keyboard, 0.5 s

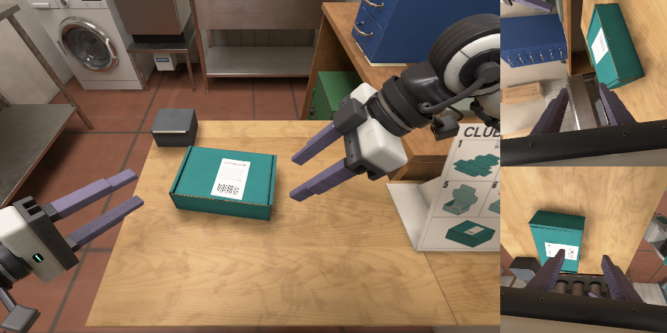R 89 330 240, -49 87 8, -16 0 -99, 70. L -220 356 225, 59 24 77, -14 97 -19, 60. Base. Head 0 52. Camera 547, 0 78 62, 100 0 0

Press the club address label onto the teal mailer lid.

esc
